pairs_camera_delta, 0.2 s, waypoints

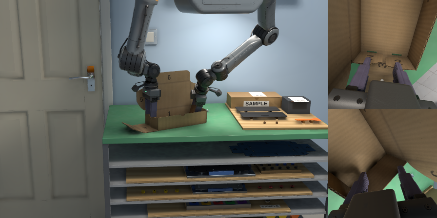R 163 -5 2087, -14 67 72, -7 -74 67, 64. L -62 19 1971, -1 96 27, 42 24 -87, 49. Base. Camera 1442, 0 -97 -25

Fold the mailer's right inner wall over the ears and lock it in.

R: position x=+7 y=+4 z=+3 rotation rx=+1.5 ry=+1.1 rz=-3.8 grip=-1 | L: position x=+1 y=+12 z=-2 rotation rx=-0.4 ry=+0.1 rz=-0.2 grip=+1 | base forward=+0 left=+0 turn_left=+0.0
